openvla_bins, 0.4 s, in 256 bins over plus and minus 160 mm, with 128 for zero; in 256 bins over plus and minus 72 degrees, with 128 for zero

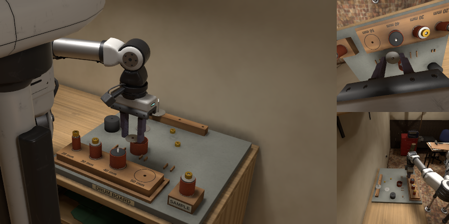R -94 61 1002, -6 88 47, -88 -27 39, 38. Base. Camera 1455, 7 -89 -46

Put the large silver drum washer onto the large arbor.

105 141 115 128 128 128 75 128 128 128
